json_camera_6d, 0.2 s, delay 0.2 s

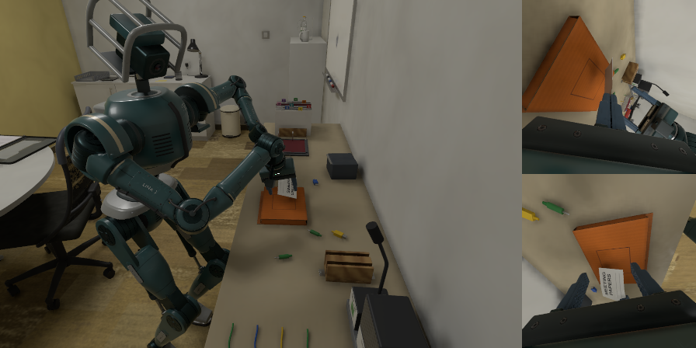R 74 51 1045, 22 65 73, -97 16 16, 75. L 67 1 1156, 38 80 -47, 19 -56 -80, 0. Base. Camera 1435, -2 -88 -47
{"right": {"position": [0.074, 0.051, 1.045], "rotation": [0.010, 0.743, -0.669, -0.975, 0.157, 0.159], "gripper": 0.075}, "left": {"position": [0.067, 0.001, 1.156], "rotation": [0.904, -0.221, 0.365, 0.187, -0.564, -0.804], "gripper": 0.000}, "base": [0.000, 0.000, 0.000]}

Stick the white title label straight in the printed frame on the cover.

{"right": {"position": [0.074, 0.051, 1.045], "rotation": [0.010, 0.743, -0.669, -0.975, 0.156, 0.159], "gripper": 0.075}, "left": {"position": [0.054, 0.054, 1.159], "rotation": [0.904, -0.221, 0.366, 0.219, -0.495, -0.841], "gripper": 0.000}, "base": [0.000, 0.000, 0.000]}
